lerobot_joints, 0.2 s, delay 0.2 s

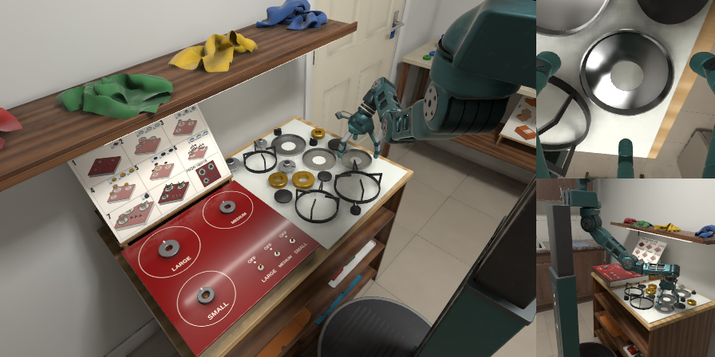R joints 50 44 51 37 -111 70, 443 -338 68, 0 0 -100, -37 -93 0, 135, tips 0 -77 153, 66 38 152, -66 38 152. Torso joints 703. Base. Camera -42 585 834, 55 -50 -67, -71 -70 -6
{"j1.pos": 50.2, "j2.pos": 43.6, "j3.pos": 50.5, "j4.pos": 37.4, "j5.pos": -111.0, "j6.pos": 70.1, "grip.pos": 92, "thumb_x.pos": 0.0, "thumb_y.pos": -76.5, "thumb_z.pos": 152.5, "index_x.pos": 65.6, "index_y.pos": 37.9, "index_z.pos": 152.2, "middle_x.pos": -65.6, "middle_y.pos": 37.9, "middle_z.pos": 152.2, "t1.pos": 703.0, "forward.pos": 0.0, "left.pos": 0.0, "turn_left.pos": 0.0}

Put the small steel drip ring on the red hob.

{"j1.pos": 50.4, "j2.pos": 44.1, "j3.pos": 47.3, "j4.pos": 36.5, "j5.pos": -109.0, "j6.pos": 68.5, "grip.pos": 92, "thumb_x.pos": 0.0, "thumb_y.pos": -76.6, "thumb_z.pos": 152.2, "index_x.pos": 65.6, "index_y.pos": 38.4, "index_z.pos": 152.1, "middle_x.pos": -65.6, "middle_y.pos": 38.4, "middle_z.pos": 152.1, "t1.pos": 703.0, "forward.pos": 0.1, "left.pos": 0.0, "turn_left.pos": 0.0}
